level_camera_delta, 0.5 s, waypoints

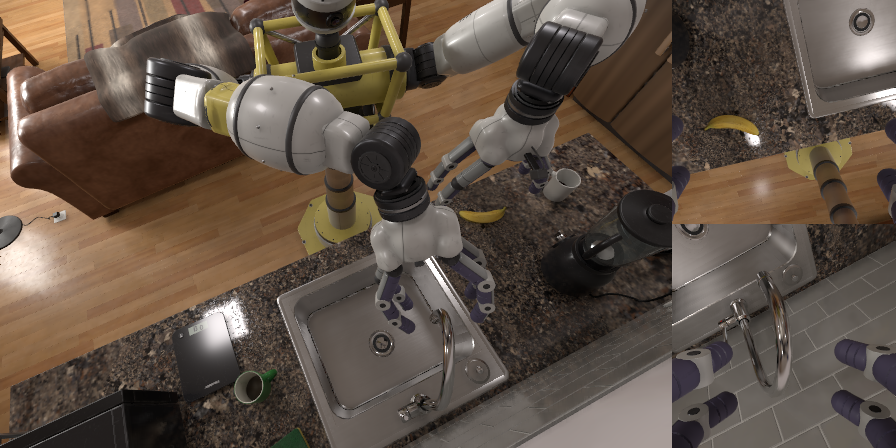R 160 667 165, 33 81 -48, 94 -33 8, 104, tips 29 -65 234, 29 65 235, -29 64 234, -29 -64 234. L 314 688 461, 0 100 0, -99 0 -16, 202, tips 29 117 235, 29 -117 235, -29 -117 235, -29 117 235. Camera 1974, -6 88 47, 100 6 0

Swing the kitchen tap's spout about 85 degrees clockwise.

R487469517501500500501t500500500i500500500m500500500r500500500 L500500500500500500500
